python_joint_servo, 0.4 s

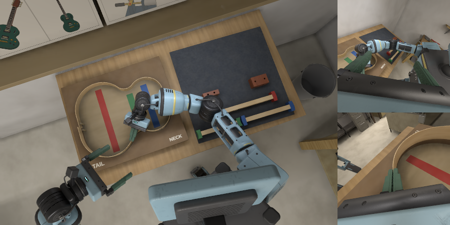R joints 87 17 -65 70 -67 78 -72, 512 30 83, -35 73 -58, 90 43 -1, 1. L joints 108 32 -32 96 -58 85 -4, 431 90 477, -10 -90 -42, -97 0 23, 110. Torso joints 438. Base. Camera 337 -48 1271, 12 -11 -99, -69 -73 0
right.servo_j([1.527, 0.301, -1.130, 1.226, -1.176, 1.359, -1.257])
right.gripper.move(0.001)
left.servo_j([1.882, 0.566, -0.558, 1.681, -1.009, 1.491, -0.075])
left.gripper.move(0.110)
torso.move(0.438)
base.move(0.000, 0.000, 0.000)

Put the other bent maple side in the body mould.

right.servo_j([1.512, 0.302, -1.134, 1.222, -1.182, 1.351, -1.272])
right.gripper.move(0.000)
